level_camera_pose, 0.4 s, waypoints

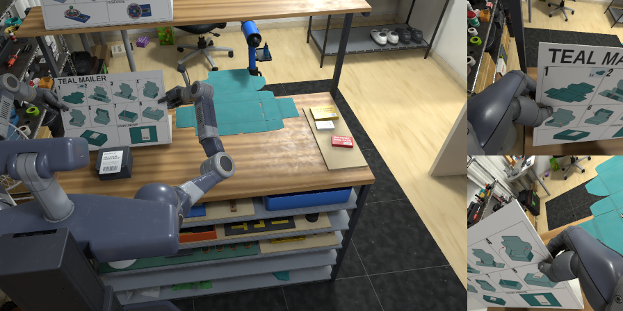R -313 875 1202, -90 42 -5, 10 31 95, 0, tips 14 40 124, 20 53 125, 5 52 125, -12 52 121, -28 49 108. L -688 873 1160, 67 74 -2, 31 -31 -90, 0, tips 15 -40 124, 22 -52 125, 5 -53 125, -13 -54 121, -27 -51 109. Base. Camera 1926, -2 71 71, 100 2 0
R422719551410542495510531595000t500500500i500500500m500500500r500500500l500500500 L328718540567574498531469410000t500500500i500500500m500500500r500500500l500500500 B500500500

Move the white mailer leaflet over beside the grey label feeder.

R422723549410542496510531595000t501520491i500486494m500491495r500499500 L328723539567575498531469410000t501482493i498512495m500509495r501504498
